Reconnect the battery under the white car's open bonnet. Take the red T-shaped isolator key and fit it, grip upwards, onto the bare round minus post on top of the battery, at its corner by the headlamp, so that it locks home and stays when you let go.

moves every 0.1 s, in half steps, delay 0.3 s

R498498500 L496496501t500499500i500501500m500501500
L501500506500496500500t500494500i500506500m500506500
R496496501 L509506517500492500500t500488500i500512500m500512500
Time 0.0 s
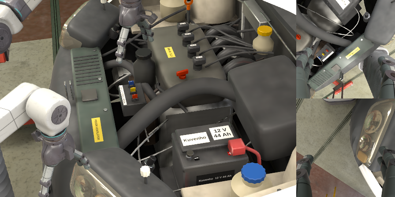C538 R437735463500600500557500582126t500425646i512574647m488574647e358689408 L481703568500600500443500418126t500575645i512426647m488426647e418660637

L517512534500486500500t500488500i500512500m500512500
L528518548502478500500t500490500i500511500m500511500
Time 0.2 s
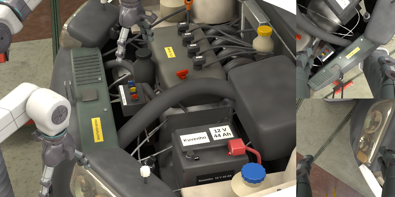C538 R437736463500600500557500582126t500425646i512574647m488574647e358689408 L481703568500600500444500417126t500573646i512428647m488428647e418660637

L536528561502472500500t500493500i500511500m500511500
L543534568502468500500t500495500i500511500m500511500
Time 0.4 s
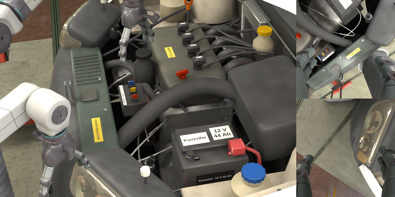C538 R437735463500600500557500582126t500425646i512574647m488574647e358689408 L483704571500600500448500414110t500564646i512437647m488437647e418662638

L545536572504466499500t500495500i500511500m500511500
L546538574504466497500t500494500i500511500m500511500
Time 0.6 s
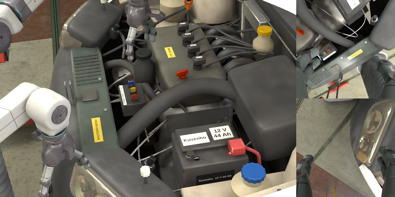C538 R437735463500600500557500582126t500425646i512574647m488574647e358689408 L488708578500600500458500409099t500559646i512443647m488443647e418665639

L546540574504466497500t500493500i500511500m500511500
L543544572502466500500t500492500i500512500m500512500
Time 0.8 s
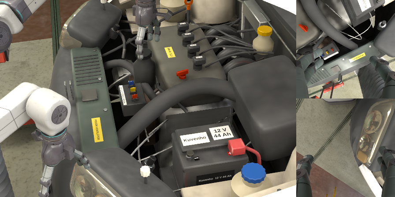C538 R437735464500600500557500582126t500425646i512574647m488574647e358689408 L493712586499600501470501405090t500557646i512450647m488450647e418667640

L541546569502466500500t500491500i500512500m500512500
R498498498 L543548570504464499500t500491500i500512500m500512500
